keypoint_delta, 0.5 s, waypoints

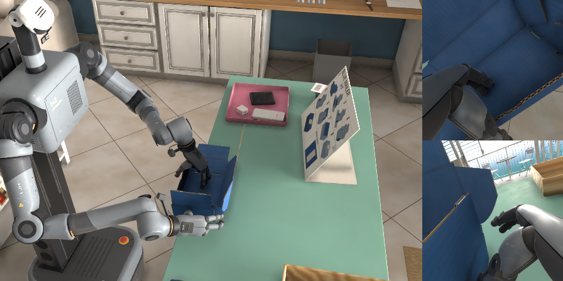R -41 1140 983, 31 57 76, 94 -4 -35, 96, tips 16 -12 122, 29 105 124, 6 105 125, -13 41 67. L -97 1170 1188, -34 94 4, -92 -34 18, 84, tips 17 3 124, 28 -100 125, 6 -94 125, -13 -41 59. Base. Camera 1985, -1 64 77, 100 2 0

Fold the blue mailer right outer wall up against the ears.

R584509506412486477426499563t502501501i500499500m500500500r500500500 L504520499502493503470494509t499491502i500505501m500502500r500500501 B500500500
